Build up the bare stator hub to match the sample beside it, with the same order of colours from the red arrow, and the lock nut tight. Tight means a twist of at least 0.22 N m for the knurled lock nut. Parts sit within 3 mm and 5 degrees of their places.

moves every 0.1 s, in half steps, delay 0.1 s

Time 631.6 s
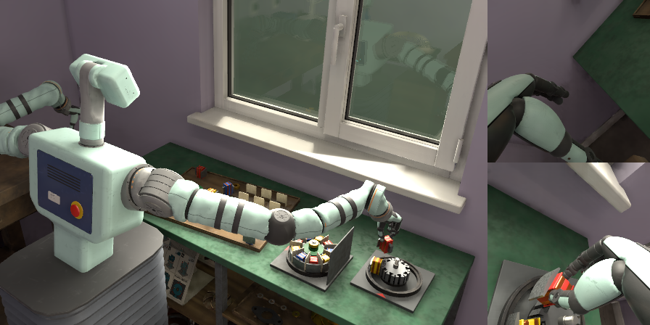C530 R611728541500600500592500539008t513525604i513554605m505538552e525686496 L352705671500600500441500419081t513510603i518411604m503410605e283680607

hold
R498496499
R498500499498498500500
R498504499498498499500
R498504499498500499500
R495504497
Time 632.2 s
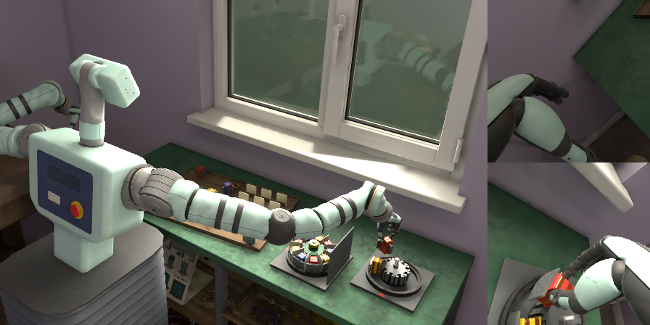C530 R611729541501600499592500540008t513525604i513554605m505538552e525686496 L352705671500600500441500419081t513510603i518411604m503410605e283680607

R495504497496500499500
R497504497
R498504499498500499500
R498504499498500499500
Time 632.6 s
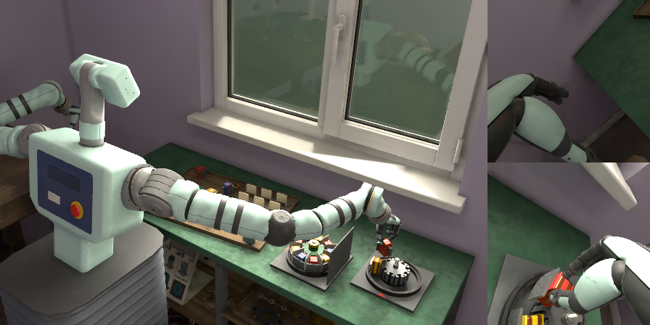C530 R611731540501600496592501540008t513525604i513554605m505538552e525687496 L352705671500600500441500419081t513510603i518411604m503410605e283680607

R498504499
R498506499
R498506499
R498506499
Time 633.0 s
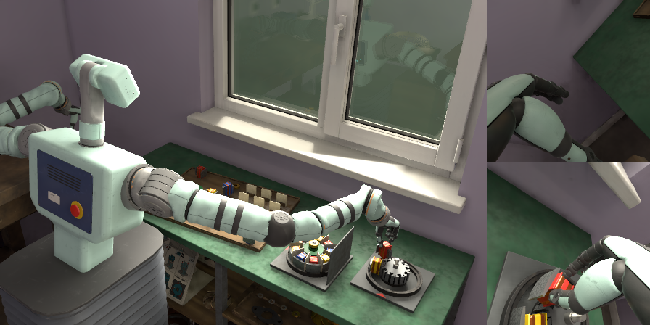C530 R610733540501600496592501540008t513525604i513554605m505538552e525688496 L352705671500600500441500419081t513510603i518411604m503410605e283680607

R498506499
R498506499
R498508500
R498508500
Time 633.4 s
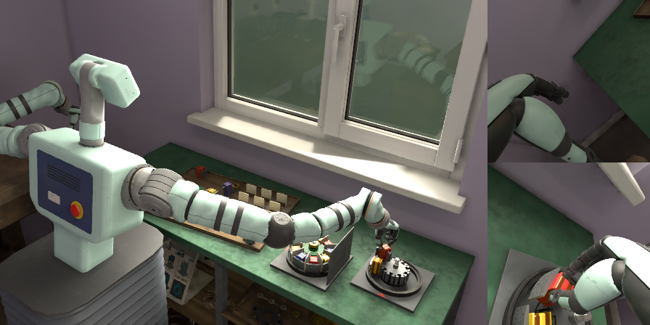C530 R610736540501600495592501540008t513525604i513554605m505538552e525689497 L352705671500600500441500419081t513510603i518411604m503410605e283680607

R498506499
R498506499
R498506499
R498506499
